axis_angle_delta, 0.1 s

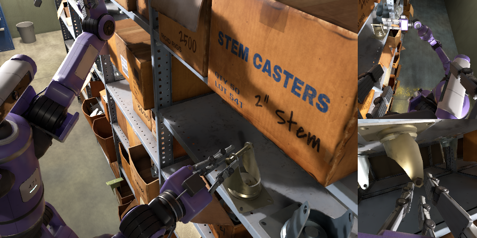R 670 23 123, 49 87 2, -80 44 40, 16. L 195 191 379, 51 -60 -61, -52 -78 34, 128. Camera 723 -506 643, -24 76 -60, 95 30 0

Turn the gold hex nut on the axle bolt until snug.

right position: 0.4 -0.3 -0.7; rotation: 0.48 0.88 0.00 29.0; gripper: 1.3
left position: 0.0 0.0 0.0
